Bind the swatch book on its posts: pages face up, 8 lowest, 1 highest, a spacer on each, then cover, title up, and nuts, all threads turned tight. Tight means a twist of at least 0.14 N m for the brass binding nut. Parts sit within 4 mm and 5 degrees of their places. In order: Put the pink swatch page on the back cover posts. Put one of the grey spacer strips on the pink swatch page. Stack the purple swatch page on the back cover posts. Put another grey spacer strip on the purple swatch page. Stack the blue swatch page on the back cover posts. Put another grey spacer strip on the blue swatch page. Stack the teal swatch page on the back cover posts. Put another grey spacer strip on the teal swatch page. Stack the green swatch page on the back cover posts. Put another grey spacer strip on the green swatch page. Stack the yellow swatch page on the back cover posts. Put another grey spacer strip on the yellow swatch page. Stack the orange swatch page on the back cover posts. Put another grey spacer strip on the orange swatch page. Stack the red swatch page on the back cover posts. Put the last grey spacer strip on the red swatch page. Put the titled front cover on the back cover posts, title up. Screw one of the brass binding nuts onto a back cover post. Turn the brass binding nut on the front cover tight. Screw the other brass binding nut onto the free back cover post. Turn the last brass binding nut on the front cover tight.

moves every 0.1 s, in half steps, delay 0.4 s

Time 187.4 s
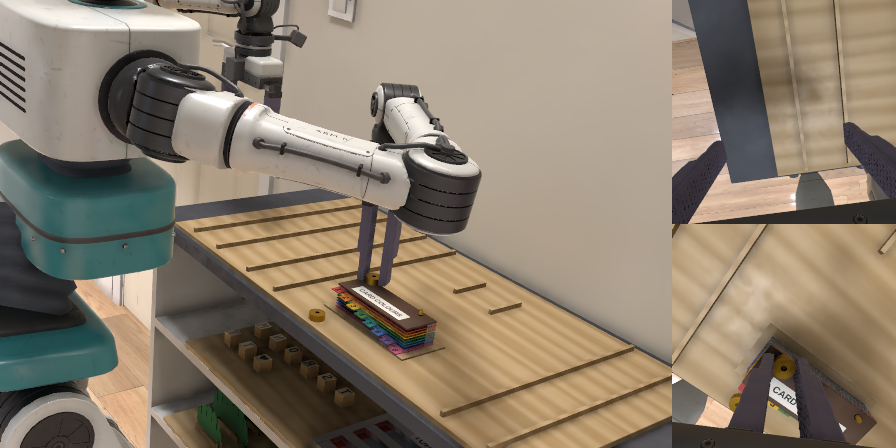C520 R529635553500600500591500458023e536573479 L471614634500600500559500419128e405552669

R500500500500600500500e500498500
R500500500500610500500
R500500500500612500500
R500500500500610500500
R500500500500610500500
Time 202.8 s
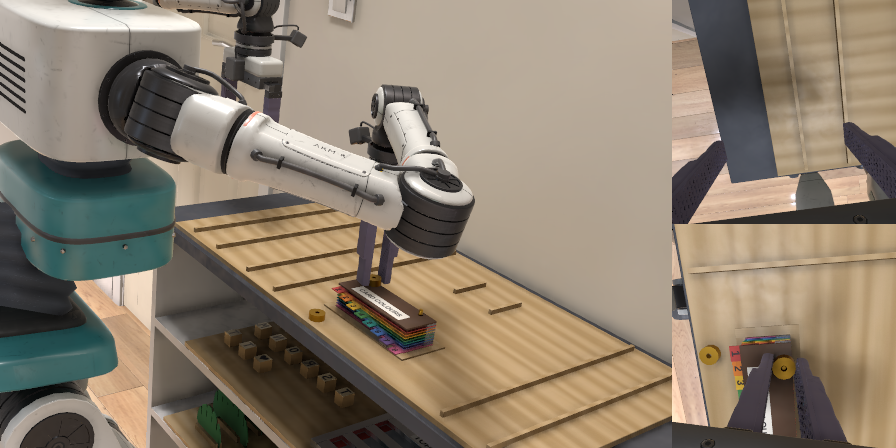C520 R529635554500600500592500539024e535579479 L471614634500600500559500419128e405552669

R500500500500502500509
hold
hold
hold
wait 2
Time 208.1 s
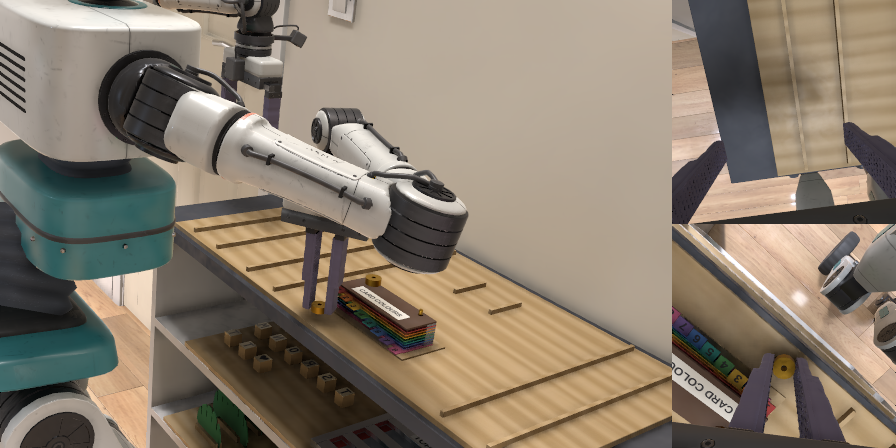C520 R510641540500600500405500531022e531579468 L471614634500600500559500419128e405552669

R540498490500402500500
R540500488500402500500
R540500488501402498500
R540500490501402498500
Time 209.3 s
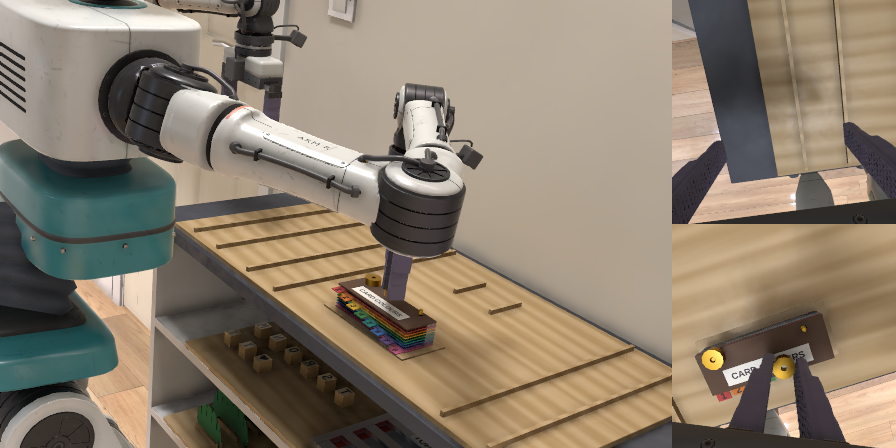C520 R536630534499600500525500403022e528571460 L471614634500600500559500419128e405552669

R511508497500472500500
R504508501500488500500
hold
hold
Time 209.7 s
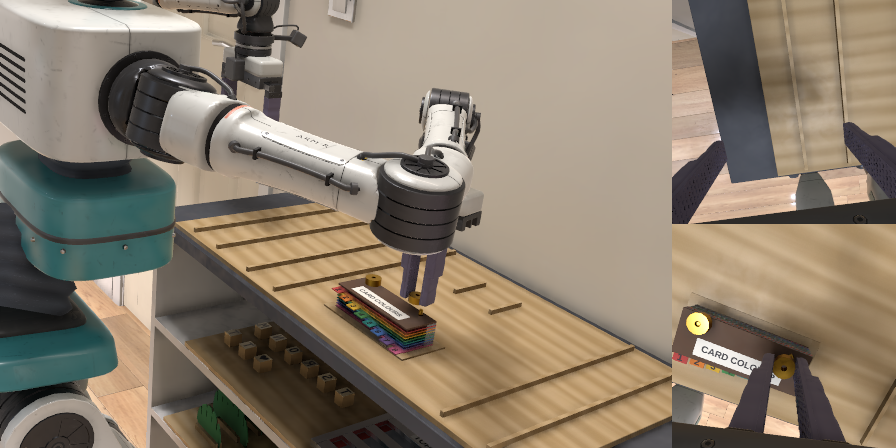C520 R544631531500600500580500440022e528571459 L471614634500600500559500419128e405553669

hold
hold
hold
hold
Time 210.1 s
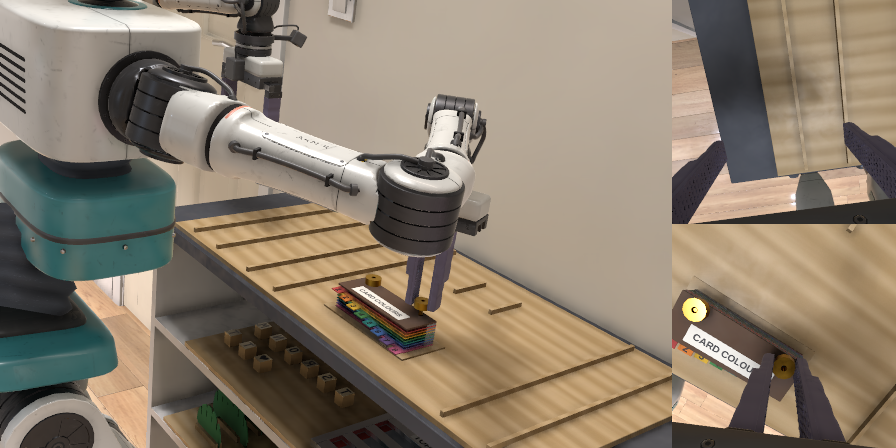C520 R545632531500600499587500451022e528571459 L471614634500600500559500419128e405553669

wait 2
R500502500
R500508500
R501512498
R501512498
R500508500
R500500500
hold
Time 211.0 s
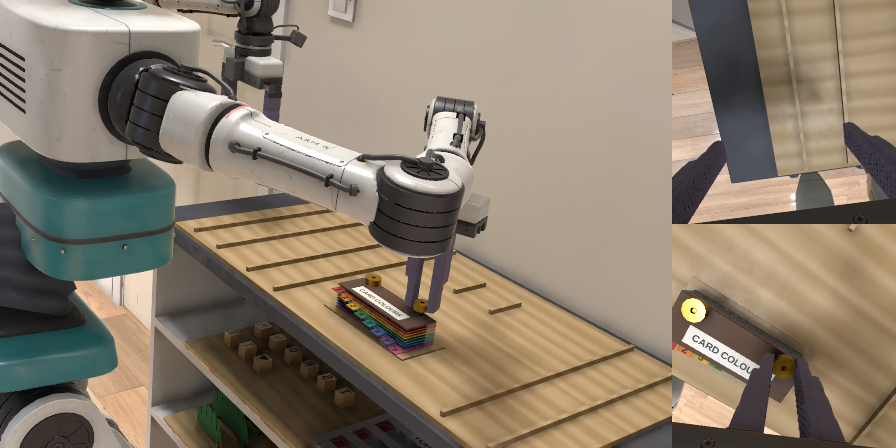C520 R545634531500600499587500451022e528571459 L471614634500600500559500419128e405553669

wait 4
R500500500500548500500
R500500500500598500500
R500500500500614500500
R500500500500616500500
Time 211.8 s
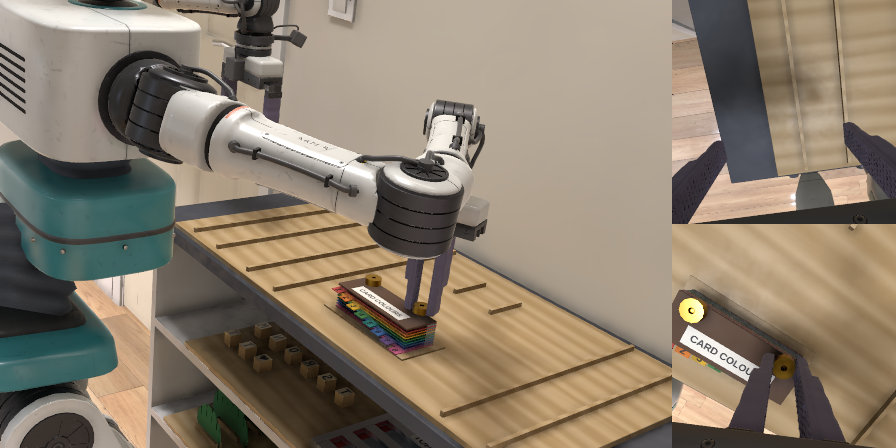C520 R545634531500600500587500451022e528572459 L471614634500600500559500419128e405553669

R500500500500616500500
R500500500500616500500e500498500
R500500500500616500500
R500500500500616500500
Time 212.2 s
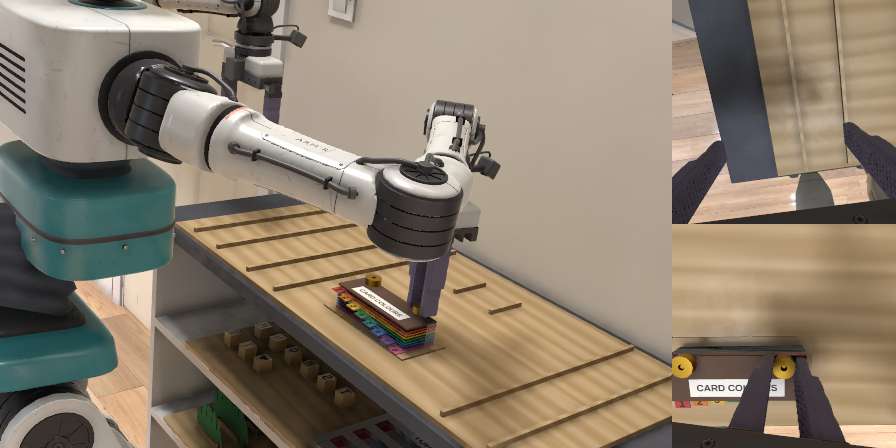C520 R545634531500600500536500407022e528572458 L471614634500600500559500419128e405553669

R500500500500616500500
R500500500500614500500
R500500500500614500500e501494502
R500500500498616499500
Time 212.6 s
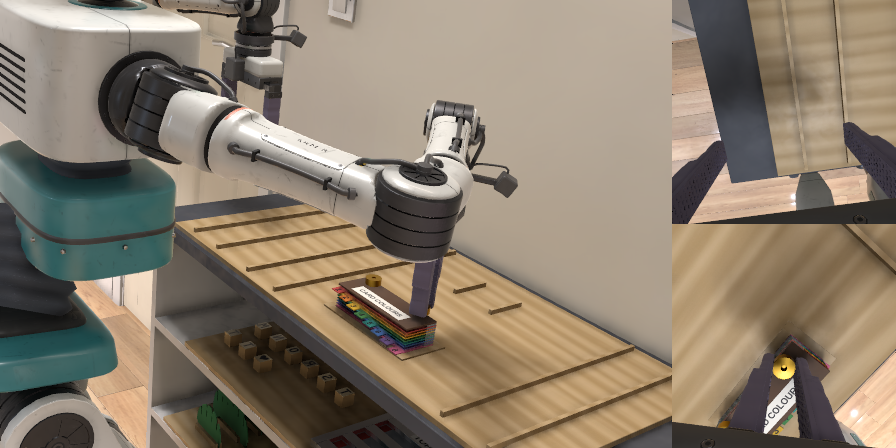C520 R545634531500600500450500413022e528572458 L471614634500600500559500419128e405553669

R500500500500616500500
R500500500500616500500
R500500500500616500500
R500500500500616500500
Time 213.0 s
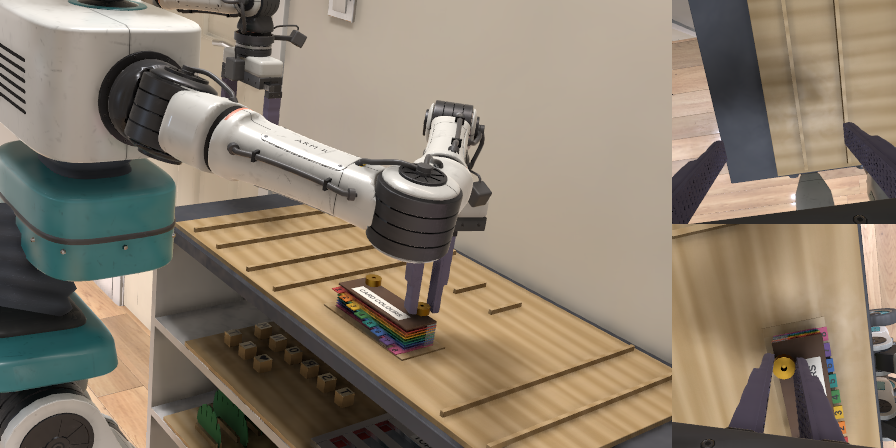C520 R545634531500600500402500482022e528572458 L471614634500600500559500419128e405553669

R500500500500616500500
R500500500500616500500
R500500500500616500500e501494502
R500500500500616500500
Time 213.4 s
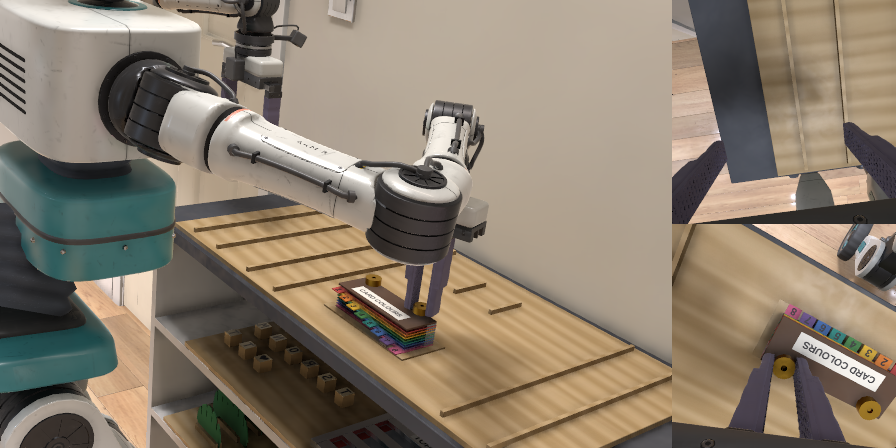C520 R545634531500600500424500565022e528573458 L471614634500600500559500419128e405553669

R500500500500616500500
R500500500500616500500
R500500500500616500500
R500500500500616500500
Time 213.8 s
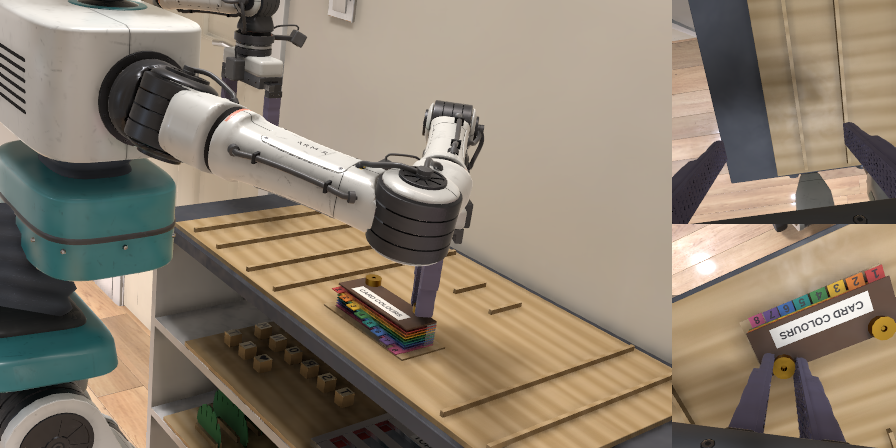C520 R545634531500600500502500600022e528573458 L471614634500600500559500419128e405553669

R500500500500616500500
R500502500500608500500e500498500
R500500500500568500500
hold
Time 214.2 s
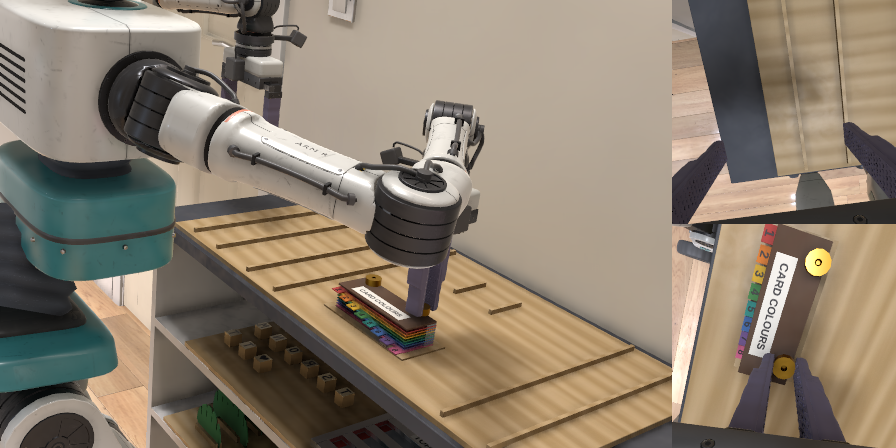C520 R545634531500600500578500562022e528574459 L471614634500600500559500419128e405553669

hold
R500500500500500500500
hold
R500502500500500500510
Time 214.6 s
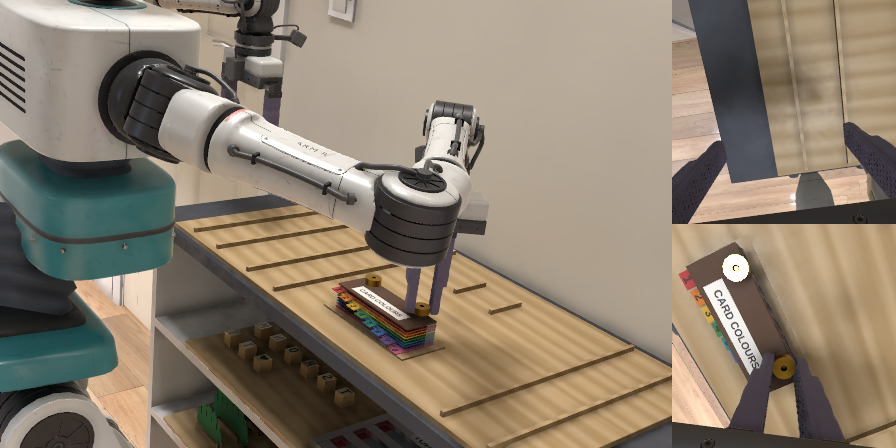C520 R545634531500600500600500504022e528574459 L471614634500600500559500419128e405552669

hold
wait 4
R500498500500492500500
R500498500500454500500
R502500501500412500500
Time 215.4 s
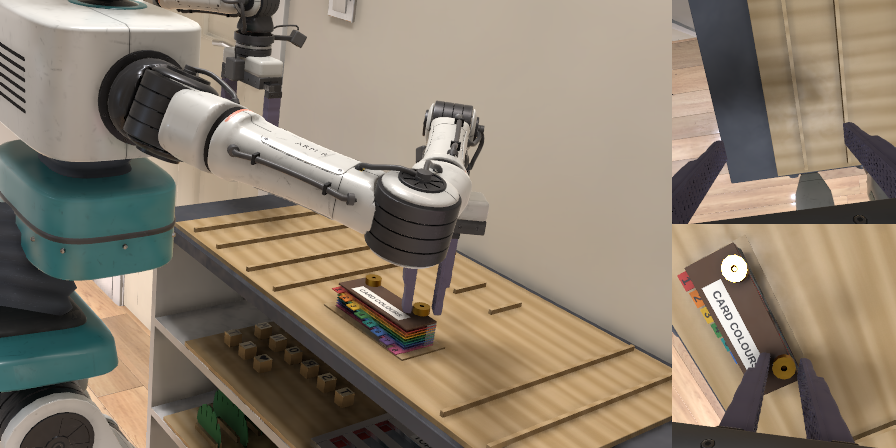C520 R545635531500600500600500504032e528574459 L471614634500600500559500419128e405553669

R500500500500392500500
R500500500500390500500
R500500500500390500500
R500500500500388500500e501492498
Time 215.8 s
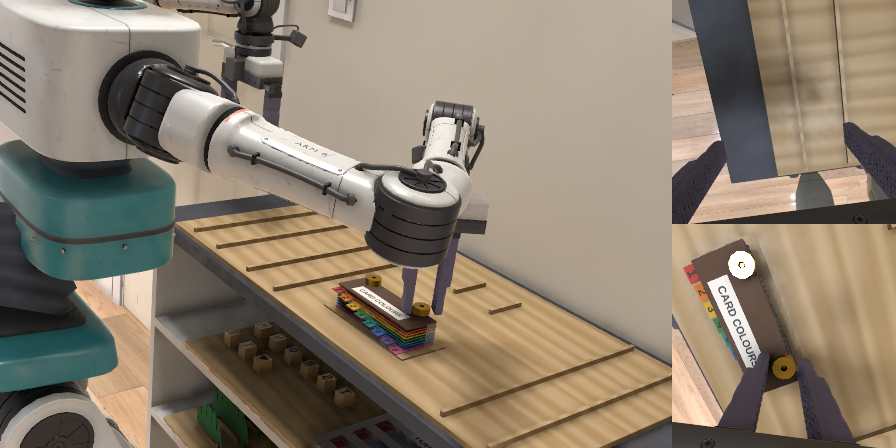C520 R545635531500600500598500519032e528574459 L471614634500600500559500419128e405553669

R500500500500388500500
R500500500500390500500
R500500500500390500500
R500500500500388500500
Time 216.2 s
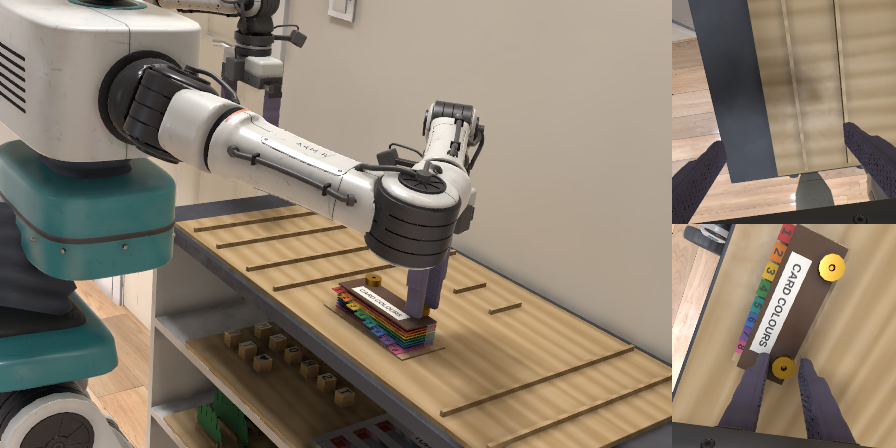C520 R545635531500600500553500585032e528574459 L471614634500600500559500419128e405553669

R500500500500388500500
R500500500498390499500
R500500500498390499500e502492501
R500500500500390500500
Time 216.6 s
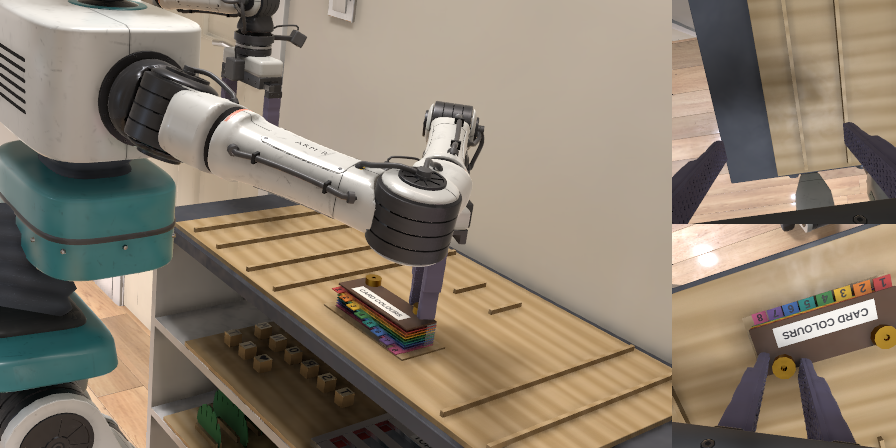C520 R545635531500600500471500596032e528573458 L471614634500600500559500419128e405553669

R500500500500390500500
R500500500500388500500
R500500500500388500500
R500500500500390500500
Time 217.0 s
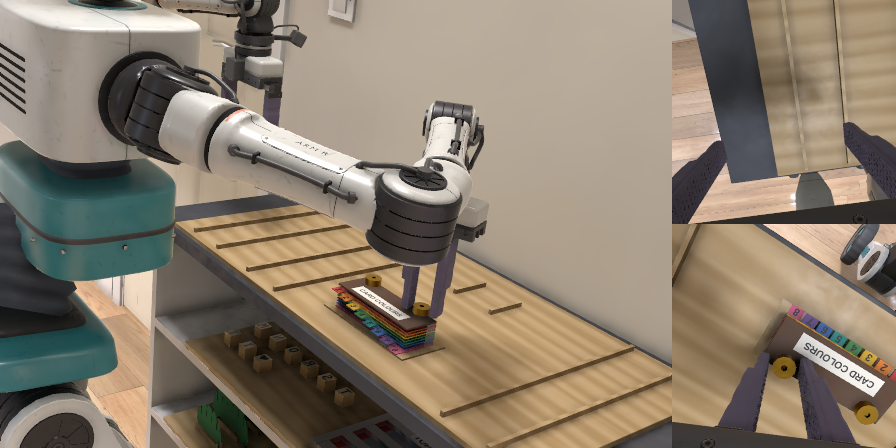C520 R545635531500600500409500542032e528573459 L471614634500600500559500419128e405553669

R500500500500390500500
R500500500500388500500
R500500500500388500500e501490498
R500500500500390500500
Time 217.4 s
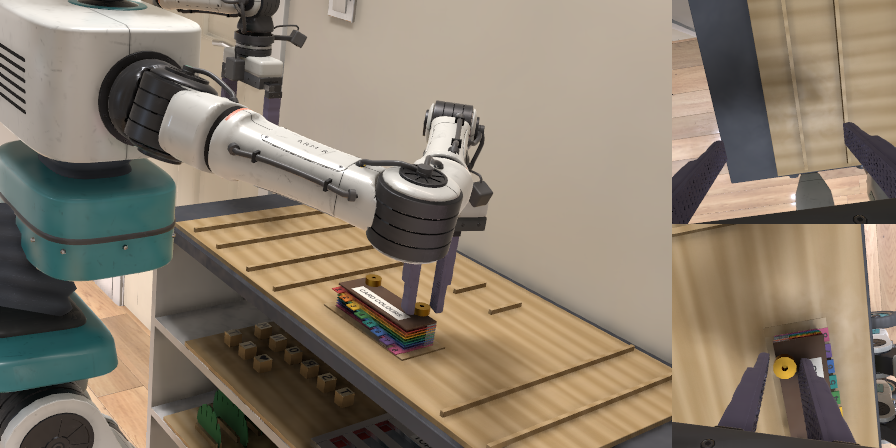C520 R545635531500600500408500460032e528573458 L471614634500600500559500419128e405553669

R500500500500390500500
R500500500500388500500
R500500500502388501500
R500500500502398501500
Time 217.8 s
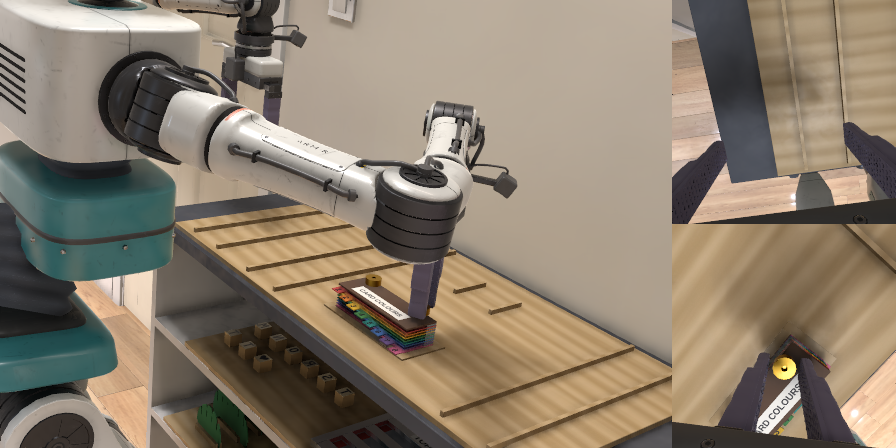C520 R545635531500600500470500405032e528572458 L471614634500600500559500419128e405553669

R500500500500436500500
hold
hold
hold
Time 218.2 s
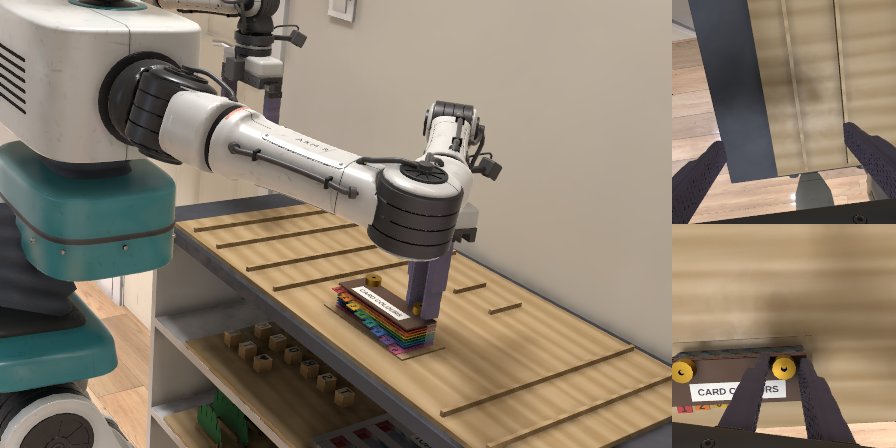C520 R545635531500600500551500414032e528572458 L471614634500600500559500419128e405553669

R500500500500500500487
hold
hold
hold
hold
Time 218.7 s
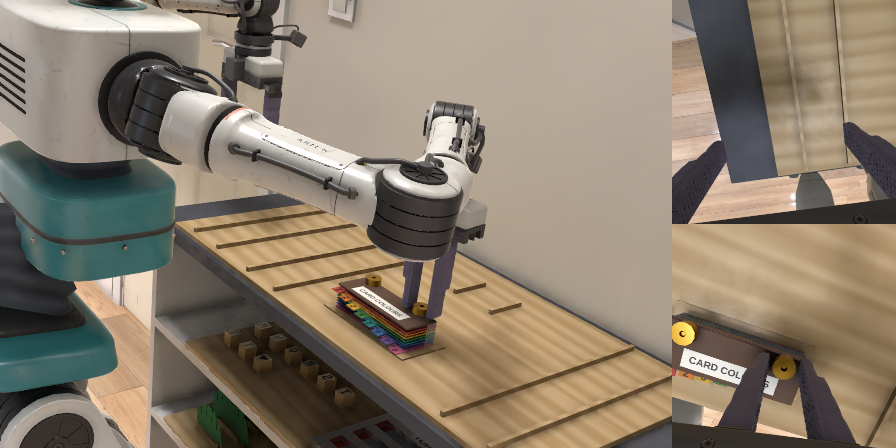C520 R545635531500600500573500432032e528572458 L471614634500600500559500419128e405553669

hold
R500500500500526500496
R500500500500570500500
R500500500500600500500
R500500500500610500500e500496500
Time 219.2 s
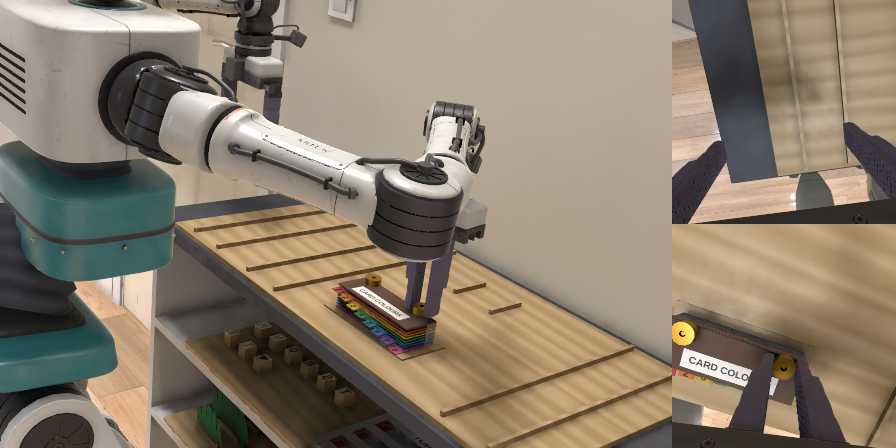C520 R545635531500600500573500432022e528572458 L471614634500600500559500419128e405553669

R500500500500612500500
R500500500500612500500
R500500500500610500500
R500500500500610500500
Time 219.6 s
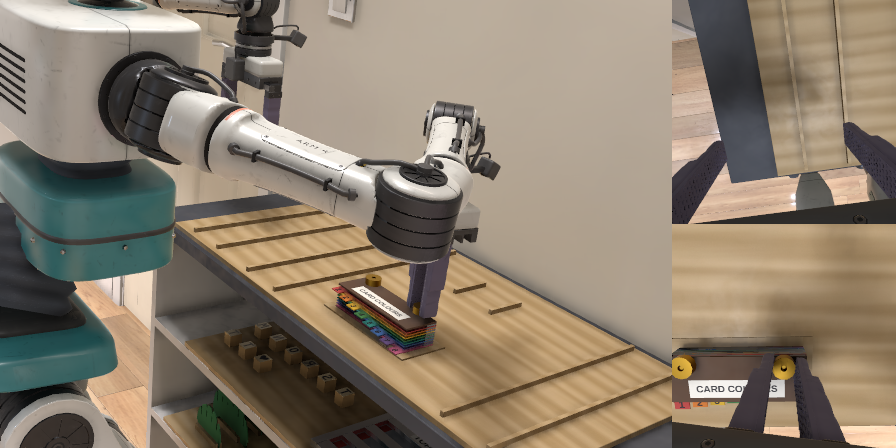C520 R545635531500600500536500407022e528573458 L471614634500600500559500419128e405553669

R500500500500612500500
R500500500500612500500e501496502
R500500500500610500500
R500500500500610500500
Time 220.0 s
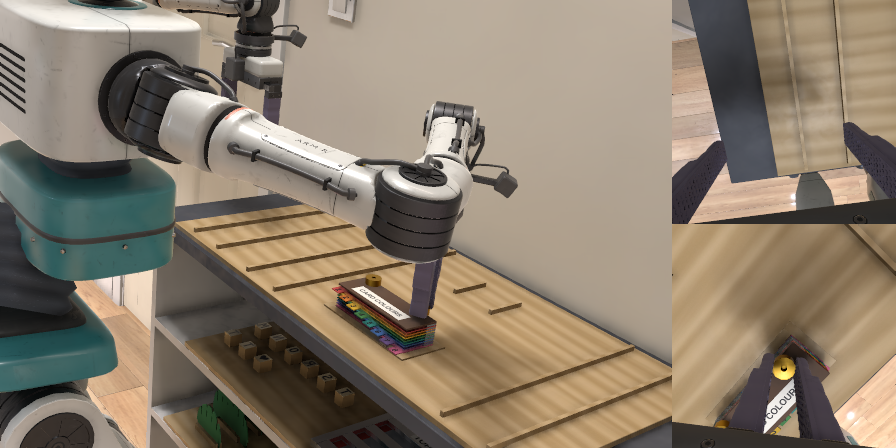C520 R545635531500600500454500411022e528573458 L471614634500600500559500419128e405553669

R500500500500612500500
R500500500500612500500
R500500500500612500500
R502500501500612500500e501496502
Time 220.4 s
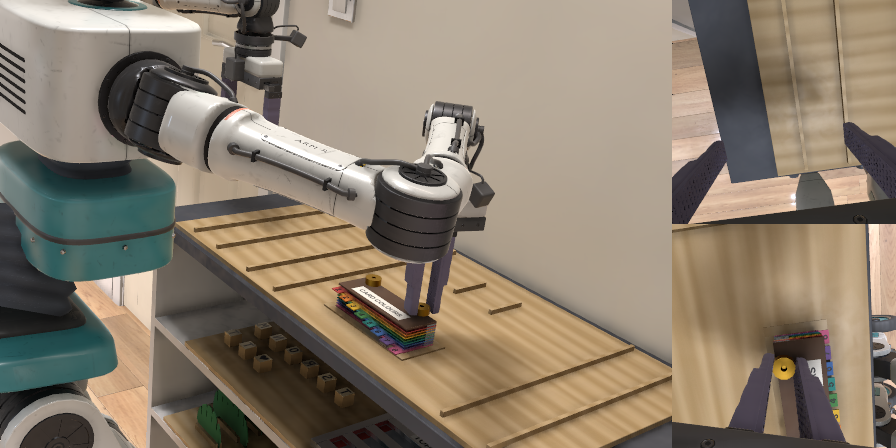C520 R545635531500600500403500476022e528573458 L471614634500600500559500419128e405553669

R502500501500610500500
R500500500500610500500
R500500500500612500500
R500500500500612500500
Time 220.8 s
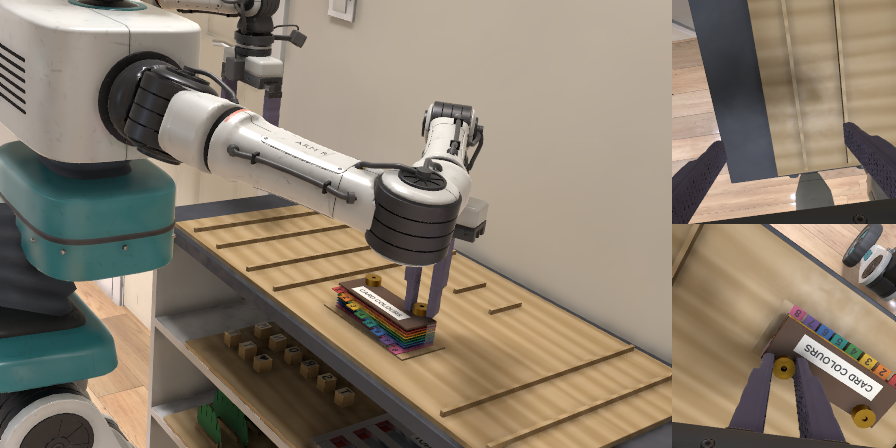C520 R545635531500600500418500557022e528574458 L471614634500600500559500419128e405553669

R500500500500612500500
R500500500500612500500
R500500500500610500500e499496496
R500500500500610500500
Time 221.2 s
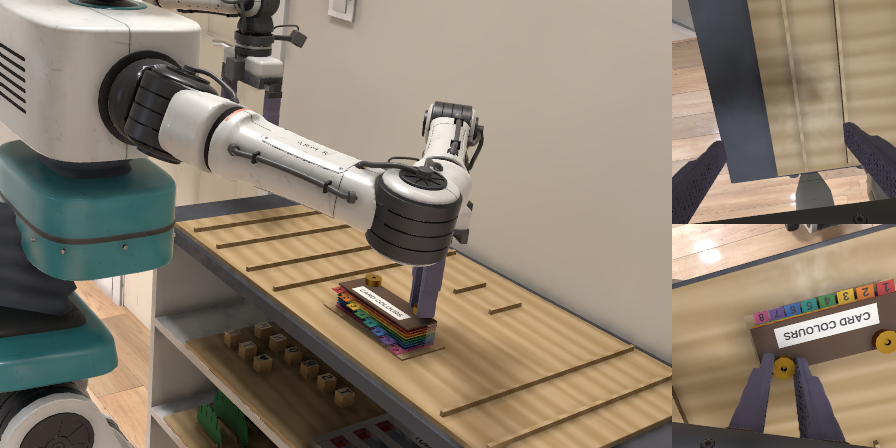C520 R545635531500600500488500599022e528574459 L471614634500600500559500419128e405553669

R500500500500612500500
R500500500500612500500
R500500500500586500500
R500500500500540500500
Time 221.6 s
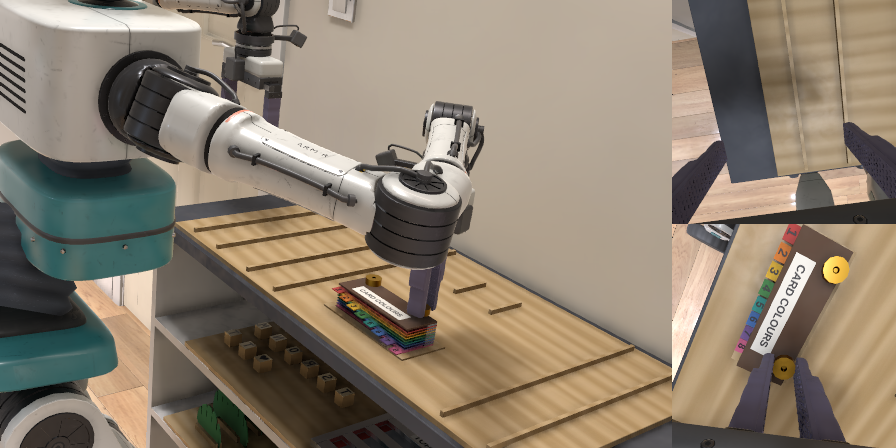C520 R545635531500600500566500575022e528574459 L471614634500600500559500419128e405553669

R500500500500510500500
hold
hold
R500500500500500500510
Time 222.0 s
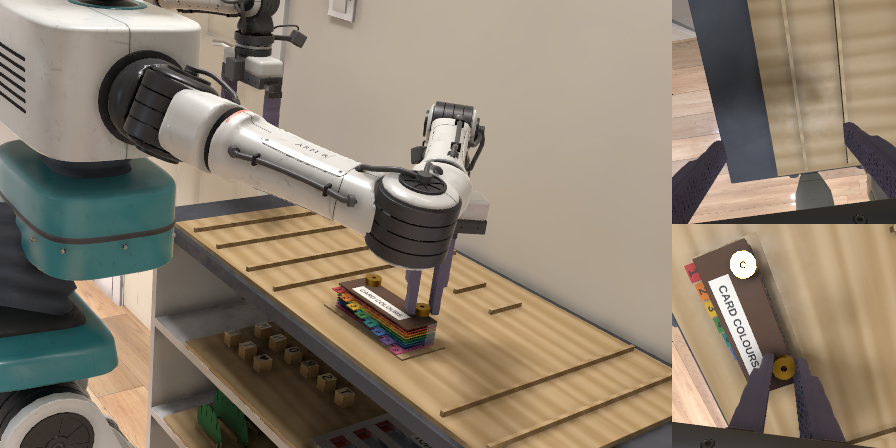C520 R545635531500600500600500507022e528575459 L471614634500600500559500419128e405553669

R500500500500500500509
hold
hold
hold
hold
